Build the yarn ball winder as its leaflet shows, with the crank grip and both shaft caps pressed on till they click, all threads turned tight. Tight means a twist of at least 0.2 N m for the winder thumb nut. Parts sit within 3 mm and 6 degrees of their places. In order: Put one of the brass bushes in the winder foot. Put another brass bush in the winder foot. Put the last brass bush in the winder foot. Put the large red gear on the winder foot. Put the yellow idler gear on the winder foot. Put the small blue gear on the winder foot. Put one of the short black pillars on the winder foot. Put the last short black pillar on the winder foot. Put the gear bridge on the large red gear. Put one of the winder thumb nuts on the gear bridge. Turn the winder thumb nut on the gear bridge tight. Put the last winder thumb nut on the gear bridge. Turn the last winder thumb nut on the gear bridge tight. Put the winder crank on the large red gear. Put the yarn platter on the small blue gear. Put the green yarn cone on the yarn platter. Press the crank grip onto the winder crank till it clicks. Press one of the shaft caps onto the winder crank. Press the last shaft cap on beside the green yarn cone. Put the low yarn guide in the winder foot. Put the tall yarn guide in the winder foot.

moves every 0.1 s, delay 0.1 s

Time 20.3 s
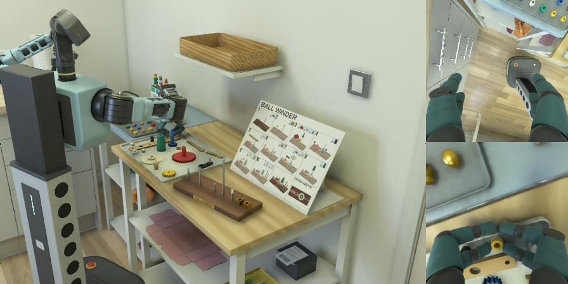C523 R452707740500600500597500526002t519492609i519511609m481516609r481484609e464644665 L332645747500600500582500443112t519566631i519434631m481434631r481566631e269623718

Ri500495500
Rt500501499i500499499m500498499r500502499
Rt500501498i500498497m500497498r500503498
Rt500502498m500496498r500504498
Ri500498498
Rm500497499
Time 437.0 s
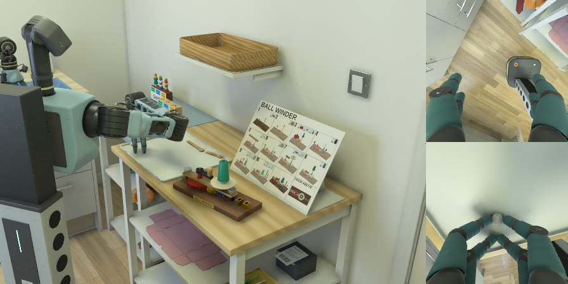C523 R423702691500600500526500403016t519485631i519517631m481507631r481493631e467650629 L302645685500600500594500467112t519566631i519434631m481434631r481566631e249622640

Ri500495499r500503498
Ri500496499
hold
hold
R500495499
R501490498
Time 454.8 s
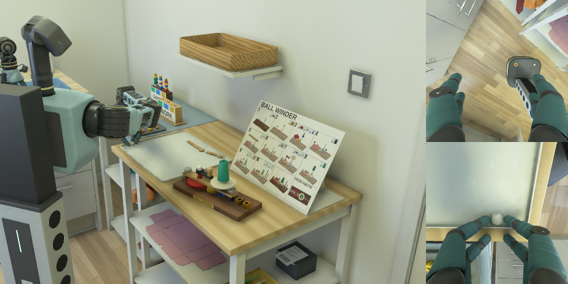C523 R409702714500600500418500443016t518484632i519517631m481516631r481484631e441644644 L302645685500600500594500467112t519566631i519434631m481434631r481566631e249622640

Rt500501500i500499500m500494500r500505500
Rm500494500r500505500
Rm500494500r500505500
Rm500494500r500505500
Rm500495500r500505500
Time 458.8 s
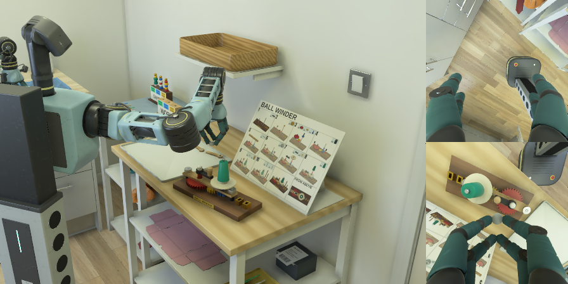C523 R505654608500600501407499536014t518485632i519516631m481506631r481492631e481619540 L302645684500600500594500467112t519566631i519434631m481434631r481566631e249622640

R527501465e484488484
R519504475e488487490
R510505485
hold
hold
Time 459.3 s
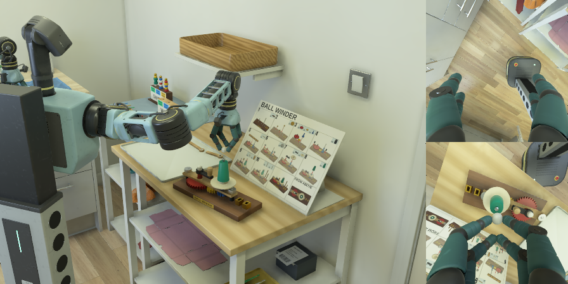C523 R514655597499600500408499539014t518485632i519516631m481506631r481492631e475614533 L302645684500600500594500467112t519566631i519434631m481434631r481566631e249622640

R500500499
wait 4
R499500500
hold
hold
R497505499
R496510497
R496514496
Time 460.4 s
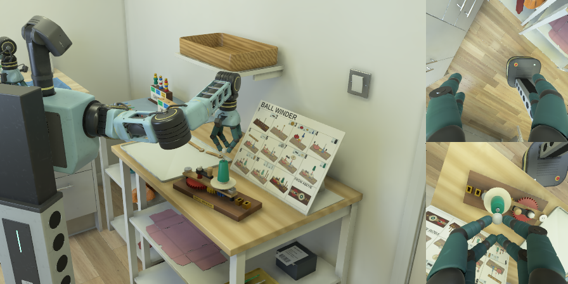C523 R514655596500600500408500539014t518485632i519516631m481506631r481492631e475614533 L302645684500600500594500467112t519566631i519434631m481434631r481566631e249622640

R497515496
R498514497
R499512498
R499510499
R499508499
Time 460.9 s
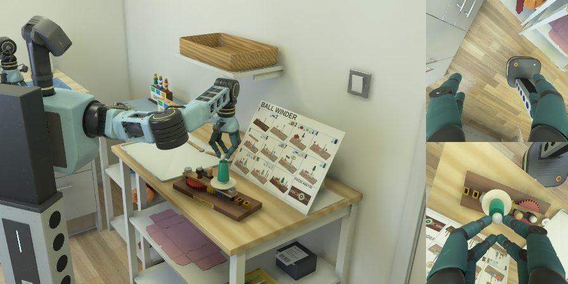C523 R513660596500600500408500539014t518485632i519516631m481506631r481492631e473614531 L302645684500600500594500467112t519566631i519434631m481434631r481566631e249622640

R499506499
Rt500504499
hold
hold
Rt500503499i500497499m500498499r500502499
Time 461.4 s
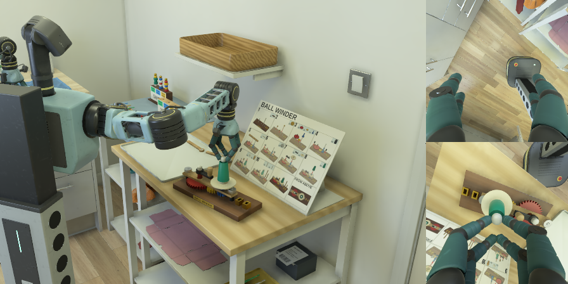C523 R513663595500600500408500539014t518485632i519515631m481506631r481492631e473614531 L302645684500600500594500467112t519566631i519434631m481434631r481566631e249622640

Rt500501500i500499500m500499500r500501500
Rt500499500i500501500m500501500r500499500
Rt500497500i500503500m500503500r500497500
Rt500495500i500505500m500505500r500495500
Rt500493499i500507500m500512500r500490500
Rt500498499i500503500m500511500r500491500
Ri500499500
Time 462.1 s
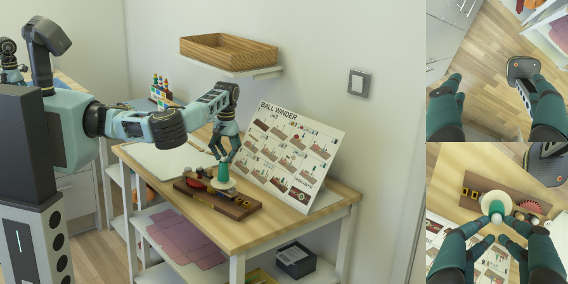C523 R513663595500600500408500539024t518480632i519520631m481511631r481487631e473614531 L302645684500600500594500467112t519566631i519434631m481434631r481566631e249622640

R500498500i500498500
R500494500t500501500
R499490499r500499500
R499488499
R499489499500500499500
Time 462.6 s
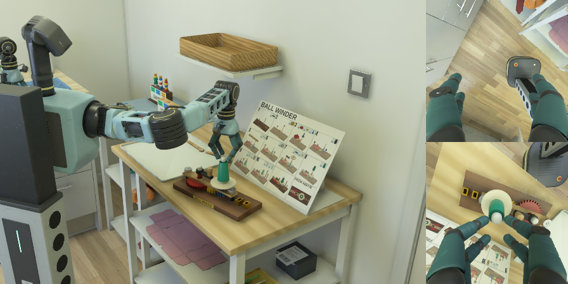C523 R513662595500600500408500539023t518480631i519519631m481519631r481481631e473614531 L302645684500600500594500467112t519566631i519434631m481434631r481566631e249622640

R499492499
hold
hold
hold
hold
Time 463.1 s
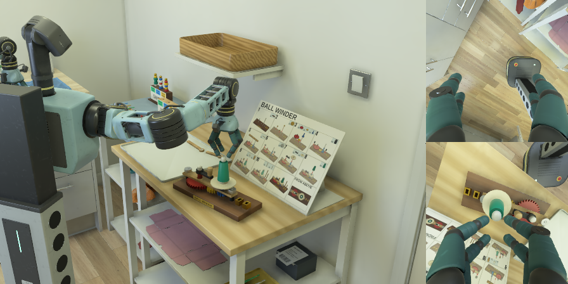C523 R513659595500600500408500539023t518480631i519519631m481519631r481481631e473613531 L302645684500600500594500467112t519566631i519434631m481434631r481566631e249622640

Rt500505500i500495500m500494500r500505500
hold
Rt500505500i500495500r500505500
Rt500505500i500495500m500494500r500505500
Rt500505500i500495500m500494500r500505500
Rt500505500i500495500m500494500r500505500
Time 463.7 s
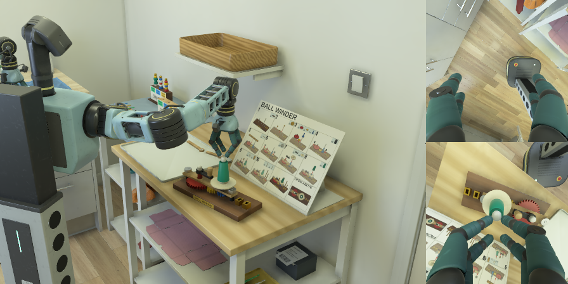C523 R513659595500600500408500539010t518487631i519513631m481512631r481487631e473613531 L302645684500600500594500467112t519566631i519434631m481434631r481566631e249622640

Rt500505500i500495500m500494500r500505500
Rt500505500i500495500m500495500r500505500
Rt500505500i500495500r500505500
Rt500504498i500493497m500493497r500507497
R499501500t500515492i500477487m500476486r500523487
R499505500t500511495i500484492m500483491r500516492
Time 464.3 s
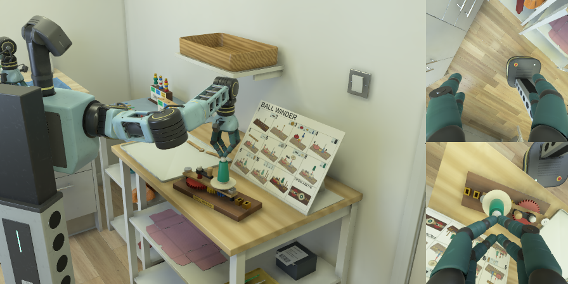C523 R513659595500600500408500539000t518494631i519507632m481506632r481493632e473613531 L302645684500600500594500467112t519566631i519434631m481434631r481566631e249622640

R499508500t500503499i500495498m500494498r500506498
R499511499t500502499i500496498m500495498r500504498
R500514500t500507496i500487493m500487493r500513493
R500517500t500519489i500470479m500470478r500530479
R500517500t501529479i500459461m500459459r500541461
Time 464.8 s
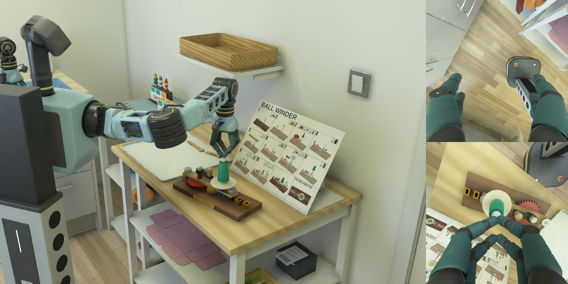C523 R513660595501600500408501539000t518495630i519506631m481505631r481493631e473613531 L302645684500600500594500467112t519566631i519434631m481434631r481566631e249622640

Rt501527481i500460464m500460462r500540464
Rt501525485i500463470m500463469r500536470
Rt501522488i500467476m500467475r500533476
Rt501519491i500471481m500471480r500528481
Rt501515494i500476486m500476485r500523486
Rt501512497i500481491m500481490r500518491
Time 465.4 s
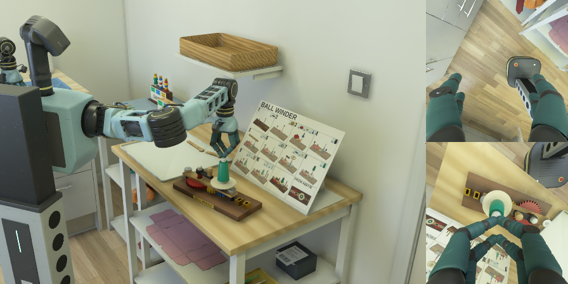C523 R513660595501600498408502539000t518495629i519506630m481504631r481494630e473613532 L301645684500600500594500467112t519566631i519434631m481434631r481566631e249622640

R500514500t501510497i500484492m500484491r500516492
R500509500t501500500i500495497m500496496r500505497
R500505500t501490502i500509500m500510500r500492500
R500500500t500486502i500514501m500515500r500487500
R500497499t500484504r500488501e498503497
R500494499t500487503
R499495499t500497500i500503500
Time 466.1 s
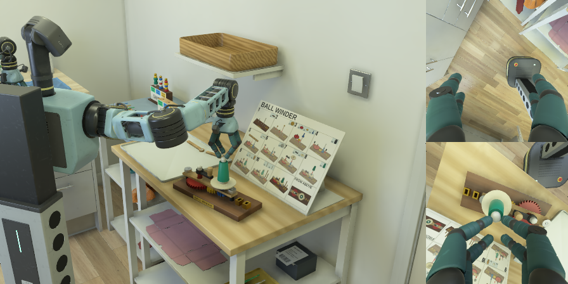C523 R513661595500600499408501539017t518483631i519516631m481516631r481484631e473613531 L302645684500600500594500467112t519566631i519434631m481434631r481566631e249622640

R499501499t500501500m500501500
R499508500
R500511499
R500511499
hold
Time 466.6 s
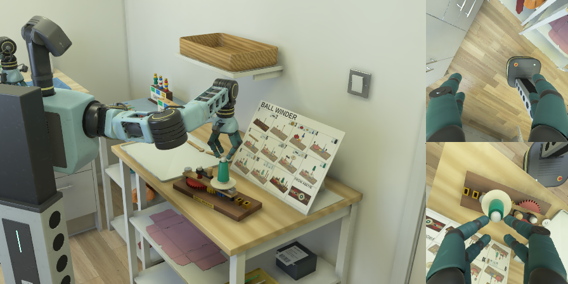C523 R513661595500600500408500539023t518480631i519519631m481520631r481481631e473614531 L302644684500600500594500467112t519566631i519434631m481434631r481566631e249622640

hold
hold
hold
Rt500506500i500495500m500495500r500505500
hold
Rt500506500i500495500r500505500
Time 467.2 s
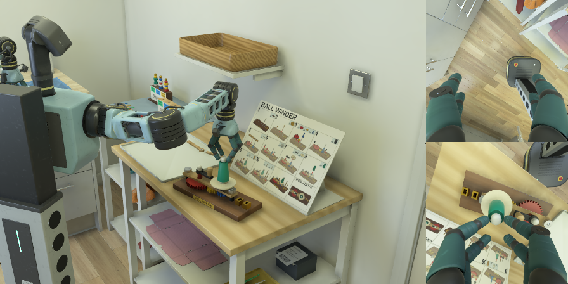C523 R513663595500600500408500539021t518481631i519519631m481519631r481482631e472614531 L302645684500600500594500467112t519566631i519434631m481434631r481566631e249622640

Rt500501499i500496500m500496500r500504500
Rt500504498i500497499m500498499r500503499
hold
R499499500
R499496500t500503499i500498499
R499491500
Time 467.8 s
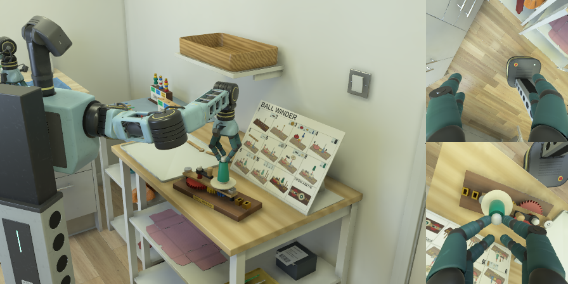C523 R513663595500600500408500539014t518484631i519515631m481513630r481488630e472614531 L302644684500600500594500467112t519566631i519434631m481434631r481566631e249622640

R499488500
R499487500
R499491500t500503499
R499495499
Rt500501500i500499500m500499500
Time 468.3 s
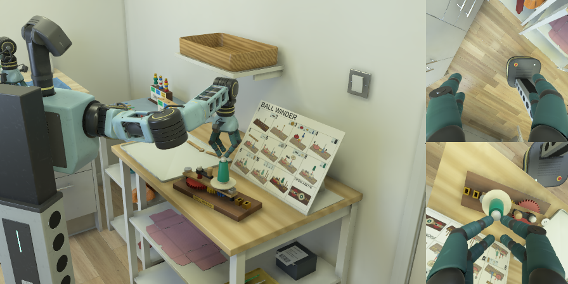C523 R513659595500600500408500539009t518488630i519513630m481513630r481488630e473613531 L302645684500600500594500467112t519566631i519434631m481434631r481566631e249622640

Rt500499500i500500501m500501500
Rt500500501i500498500m500499500r500502500
hold
R500499500t500500501i500501500m500500501r500498501
R499497504
R499495510i500501501
R498496518
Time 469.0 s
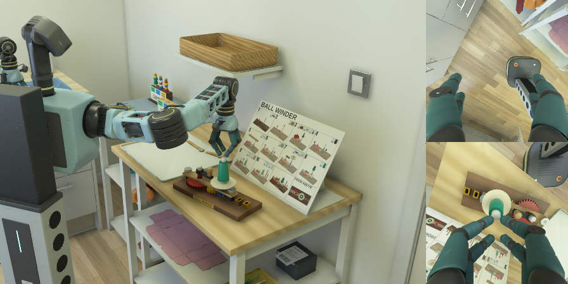C523 R513658596500600500408500539009t518487631i519513631m481513631r481488631e473613531 L302645684500600500594500467112t519566631i519434631m481434631r481566631e249622640

R498499526
R496504541
R494509555500501500500
R490514570500502500500
R486520580499504501500
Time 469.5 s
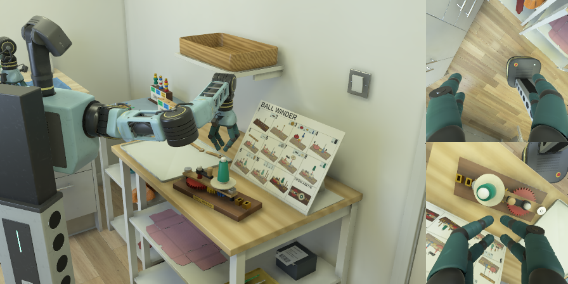C523 R512659609500600499408501539009t518487631i519513631m481513631r481487631e480615539 L302645684500600500594500467112t519566631i519434631m481434631r481566631e249622640

R481527584498507501500
R477534584497509502500
R475541581497510502500e521541579
R475546578496511502500
R478549577496511502500
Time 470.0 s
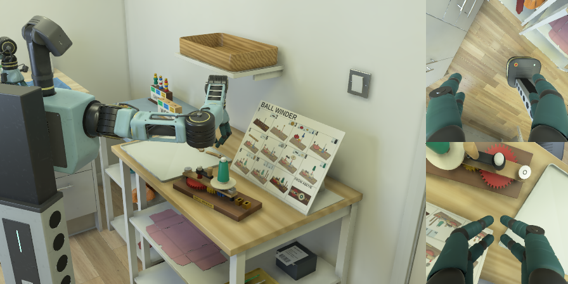C523 R505671640497600495412500548009t518487631i519513631m481513631r481487631e493627566 L302645685500600500594500467112t519566631i519434631m481434631r481566631e249622640

R483548577496511502500
R490542577496510502500
R496534575497509502500
R501528566498507501500
R503524554
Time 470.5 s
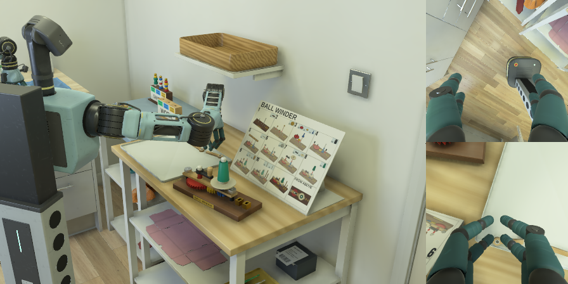C523 R500688671492599489420500560009t518487631i519513631m481513631r481487631e489641603 L302645685500600500594500467112t519566631i519434631m481434631r481566631e249622640

R503522537
R503519522
R502513510
hold
R501503500
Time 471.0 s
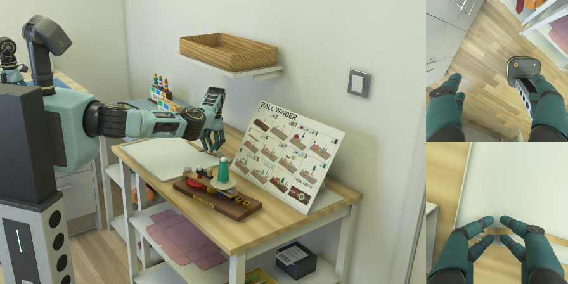C523 R501695681492599489421500561009t518487631i519513631m481513631r481487631e483642614 L302645685500600500594500467112t519566631i519434631m481434631r481566631e249622640

hold
R500500499500500500500
hold
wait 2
R499497500500493500500t500495500i500505500m500505500r500495500
R498494501500485500500
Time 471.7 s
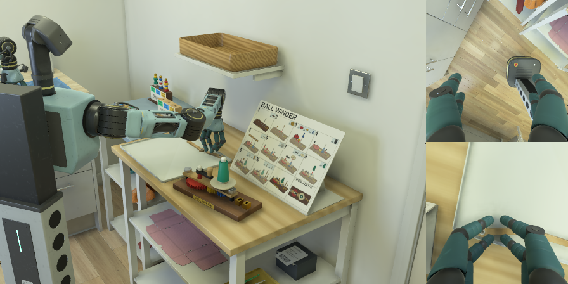C523 R501695681492599489421500561009t518487631i519513631m481513631r481487631e483642614 L302645685500600500594500467112t519566631i519434631m481434631r481566631e249622640

R495492503501471499500m500504500
R493491503501459499500
R491490504502449499500
R489490504501444500500
R489490503501441500500
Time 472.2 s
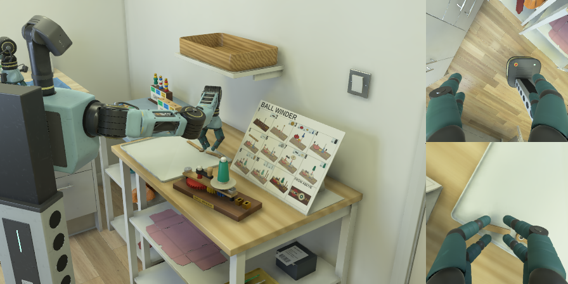C523 R499693683498599488402500522019t518482631i519518631m481518631r481482631e483641615 L302645685500600500594500467112t519566631i519434631m481434631r481566631e249622640

R488490502501440500500
R489491501502439500500
R489491500502439501500
R490492500501439501500
R491493499501439501500
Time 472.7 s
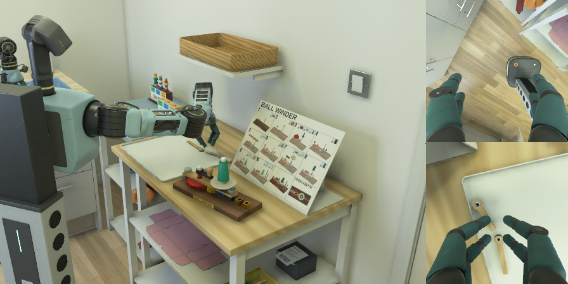C523 R495690684505599491412501453019t518482631i519518631m481518631r481482631e484640613 L302645685500600500594500467112t519566631i519434631m481434631r481566631e249622640

R493494499501439501500
R494494498500439502500
R495496498500439502500
R496497498500439502500
R499499498500439502500
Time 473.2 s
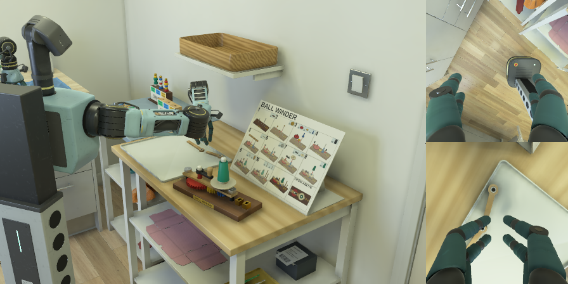C523 R492687684508600499480500402019t518482631i519518631m481518631r481482631e487638608 L302645685500600500594500467112t519566631i519434631m481434631r481566631e249622640

R501501498500439502500
R503503498499439501500
R504505498499439501500
R506506498499439501500
R507507498499439501500
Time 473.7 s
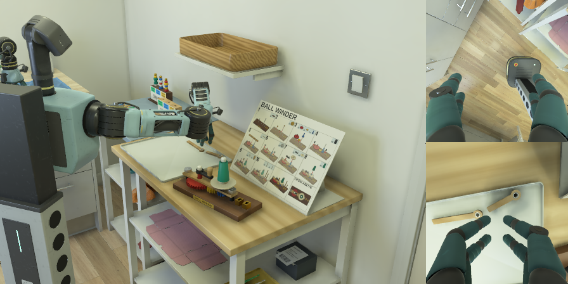C523 R493688684505600503549500413019t518482631i519518631m481518631r481482631e488638606 L302645685500600500594500467112t519566631i519434631m481434631r481566631e249622640

R508508498499439501500
R509508499498439501500
R509508500498439500500
R510508501498439500500
R510508503498439500500
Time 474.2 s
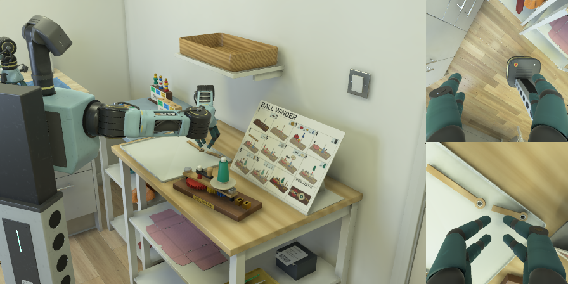C523 R496691684501600503596500474019t518482631i519518631m481518631r481482631e488638606 L302645685500600500594500467112t519566631i519434631m481434631r481566631e249622640

R510509504498439500500
R509508504498442499500
R507508504499446499500
R506506504499453499500
R505505504499461499500
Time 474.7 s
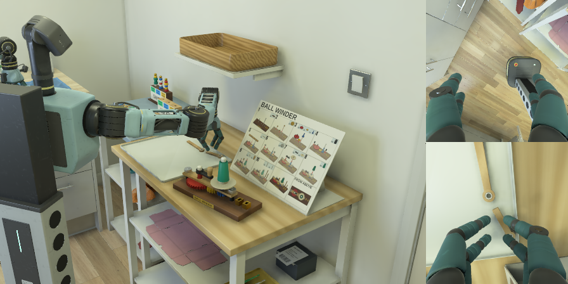C523 R499694685499600500587500549019t518482631i519518631m481518631r481482631e486638609 L302645685500600500594500467112t519566631i519434631m481434631r481566631e249622640

R503506503500471499500
R502506502500480499500
R501505500500488500500
hold
hold
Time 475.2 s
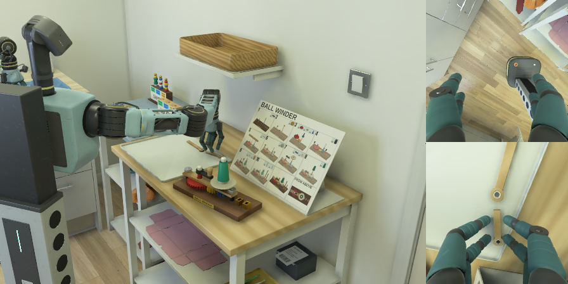C523 R501697686500600500562500578019t518482631i519518631m481518631r481482631e485638612 L302645685500600500594500467112t519566631i519434631m481434631r481566631e249622640

hold
hold
hold
R499506500
R499511500501499499500
R499515500
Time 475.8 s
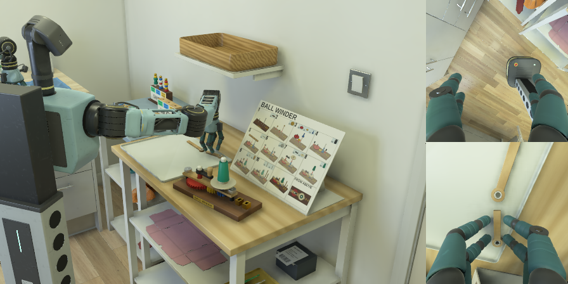C523 R501698687500600500561500579019t518482631i519518631m481518631r481482631e485639612 L302645685500600500594500467112t519566631i519434631m481434631r481566631e249622640

R499513500
R500509499500500500500
hold
hold
R500501499
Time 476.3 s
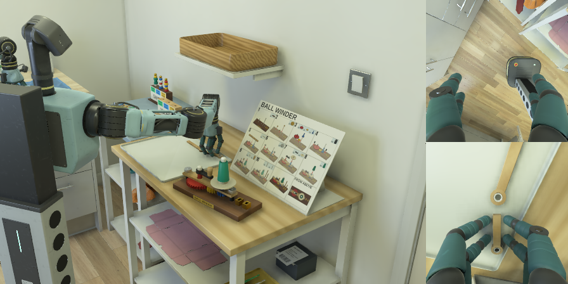C523 R500702687500600500560500580019t518482631i519518631m481518631r481482631e484640612 L302645685500600500594500467112t519566631i519434631m481434631r481566631e249622640

Rt500499500
hold
Rt500505500i500494500m500495500r500505500
hold
Rt500505500m500495500r500505500
Rt500505500i500494500m500495500r500505500
Rt500501499i500498499m500499499r500501499
Rt500504498i500493497m500494497r500506497
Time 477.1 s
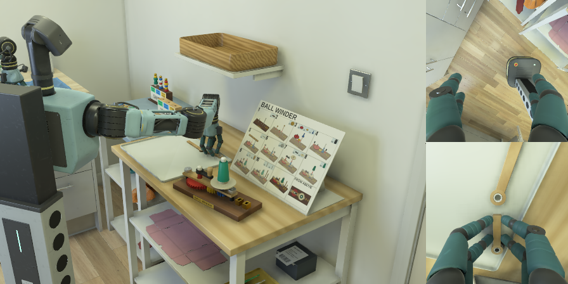C523 R500702687500600500560500580011t518487632i519514632m481514632r481486632e484640612 L302645685500600500594500467112t519566631i519434631m481434631r481566631e249622640

hold
Rr500506498
R500501498m500495499
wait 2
R500496498
R500490497
R498479490499505499500
R495471480498510497500
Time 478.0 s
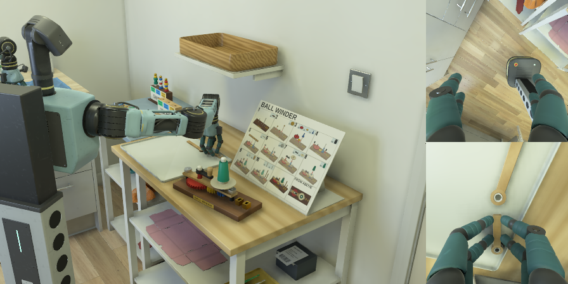C523 R500701687500600500560500580010t518487631i519513631m481513631r481487631e484640612 L302645685500600500594500467112t519566631i519434631m481434631r481566631e249622640

R490472463497517496500
R486480448496521495500
R485495444495522496500
R487508449495520497500
R491516464496515498500
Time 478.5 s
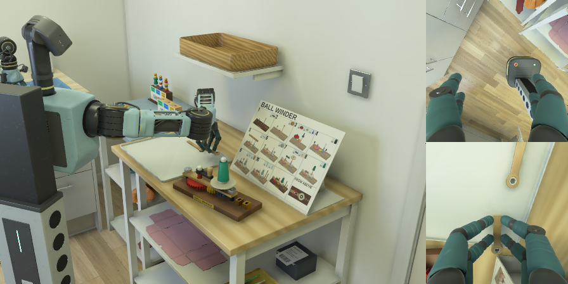C523 R497693672505600496576499565010t518487631i519513631m481513631r481487631e491637597 L302645684500600500594500467112t519566631i519434631m481434631r481566631e249622640

R494517478497509499500
R497513488
hold
R499503497
hold
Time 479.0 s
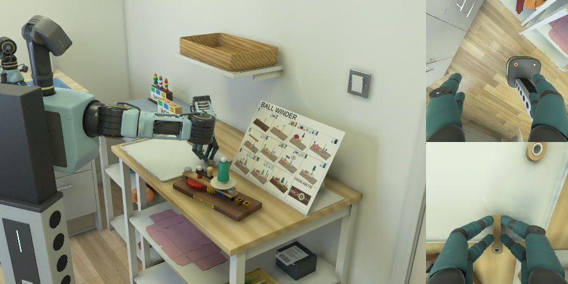C523 R495698665506599492582499557010t518487631i519513631m481513631r481487631e492638593 L302645685500600500594500467112t519566631i519434631m481434631r481566631e249622640

hold
R499503500498500498500
R498506501497500497500
R498508501497500497500
R498508501
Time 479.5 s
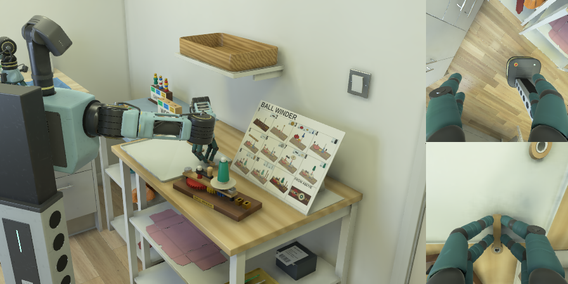C523 R495700665508599490582499557010t518487631i519513631m481513631r481487631e492638595 L302645685500600500594500467112t519566631i519434631m481434631r481566631e249622640

hold
Rt500503499m500494497
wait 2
Rt500502500i500495499m500496499r500504499
Rt500501500i500498500m500499500r500501500
Rt500499500i500501500m500501500r500499500
Rt500497500i500503500m500503500r500497500
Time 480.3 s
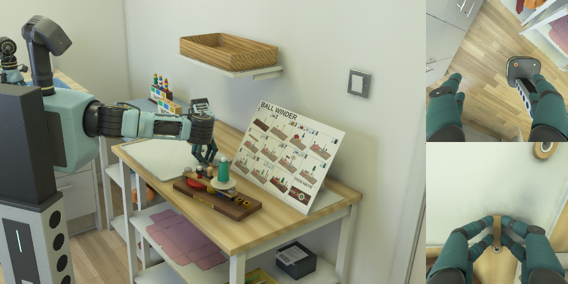C523 R494701665509599489582499557012t518487631i519514631m481514631r481486631e491639595 L302645685500600500594500467112t519566631i519434631m481434631r481566631e249622640

Rt500495500i500505500m500505500r500495500
hold
Rt500496500i500504500
Rt500497500i500504500
Rt500497500m500501500
hold
R500498499i500502500
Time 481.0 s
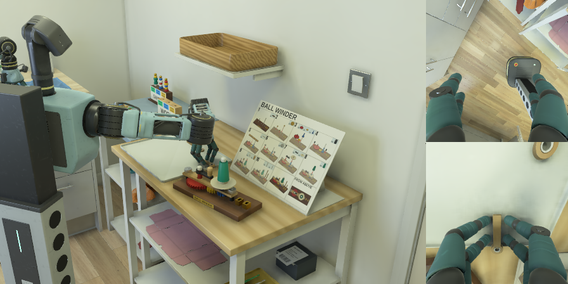C523 R494701665509599489582499557022t518481630i519520631m481519631r481481631e491639595 L302645685500600500594500467112t519566631i519434631m481434631r481566631e249622640

R501490498
R503481496i500501500
R510473487503500502500i500499500
R517472477506500505500r500499500
R521483471508500506500m500501500
R520497469508500507500
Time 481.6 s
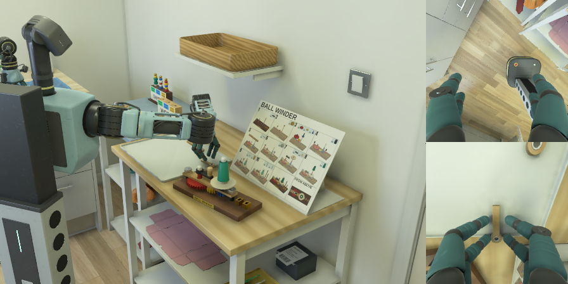C523 R497694662507599492582499557023t518480630i519520631m481519631r481481631e493635588 L302645685500600500594500467112t519566631i519434631m481434631r481566631e249622640

R515510475506500506500
R509515483504500504500
R505512491
R501507496501500501500
hold
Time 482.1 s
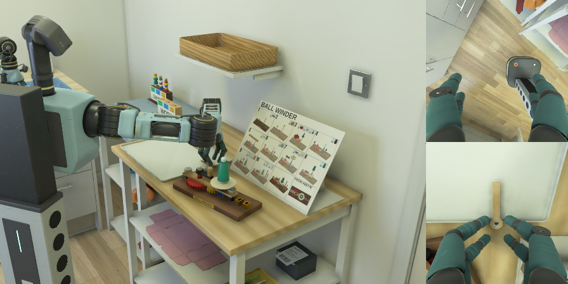C523 R502696655501600499582500557023t518480630i519520631m481520631r481481631e494634580 L302645684500600500594500467112t519566631i519434631m481434631r481566631e249622640

hold
hold
R499505499501500500500
R499510500
R499513500
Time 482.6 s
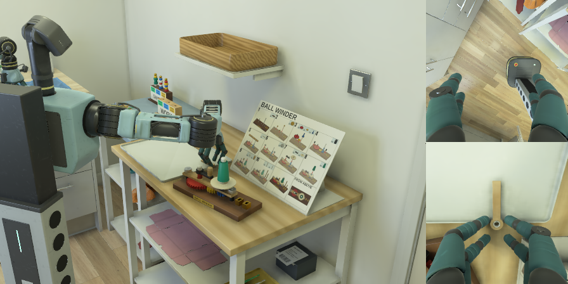C523 R502698654500600500582500557023t518480630i519520631m481520631r481481631e494634579 L302645685500600500594500467112t519566631i519434631m481434631r481566631e249622640

R499512500
R499508500
hold
hold
hold
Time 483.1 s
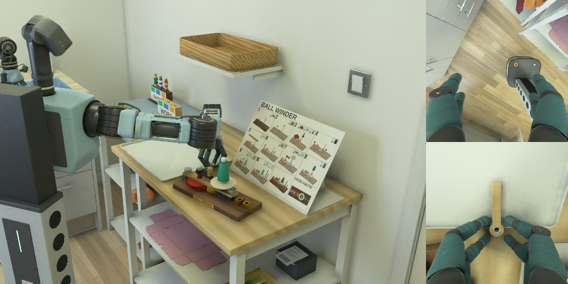C523 R502701655500600500582500557023t518480630i519520631m481520631r481481631e494635579 L302645685500600500594500467112t519566631i519434631m481434631r481566631e249622640

hold
Rt500504501i500495500m500495500r500505500
hold
Rt500504500i500495500r500505500
Rt500506500i500495500m500495500r500506500
Ri500495500m500495500r500505500
Rt500505500i500495500r500505500
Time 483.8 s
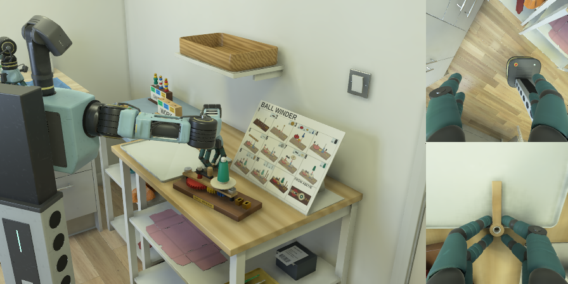C523 R502701655500600500582500557013t518485631i519514631m481514631r481486631e494635579 L302645685500600500594500467112t519566631i519434631m481434631r481566631e249622640

Rt500499500i500500499m500495500r500506500
Rt500499499i500500499m500495500r500505500
Rm500495500r500505500
Rm500495500
Rt500504499i500496499m500498499r500503498
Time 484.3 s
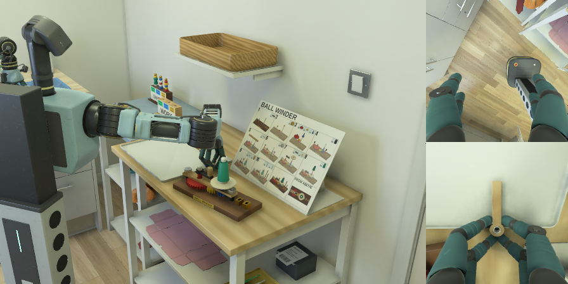C523 R502702655500600500582500557013t518486631i519515631m481508631r481493632e494635579 L302645685500600500594500467112t519566631i519434631m481434631r481566631e249622640

Rr500503498
Rm500498498
Ri500496499
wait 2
R500495499
R500489499
